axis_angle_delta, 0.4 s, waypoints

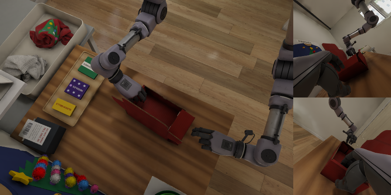R 428 -71 49, 1 23 -97, 6 97 23, 32, tips 15 23 124, 22 69 126, 5 70 125, -11 40 66, -27 38 60. L 448 238 61, 15 -68 -72, -15 70 -69, 51, tips 15 -14 124, 23 -80 125, 5 -80 125, -11 -40 66, -27 -37 59. Base. Camera 657 148 890, -27 -21 -94, -53 85 -3

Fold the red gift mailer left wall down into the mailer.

right position: 0.0 0.0 0.1; rotation: -0.51 0.75 -0.42 0.8; gripper: 2.1; thumb: 0.0 0.5 0.0; index: -0.1 -0.6 0.0; middle: 0.0 -0.5 0.0; ring: 0.0 0.0 0.1; little: 0.0 0.0 0.0
left position: 0.0 0.0 0.0; gripper: 5.1; thumb: 0.0 0.0 0.0; index: 0.0 0.0 0.0; middle: 0.0 0.1 0.1; ring: 0.0 0.0 0.0; little: 0.0 0.0 -0.1
base: 0.0 0.0 0.0
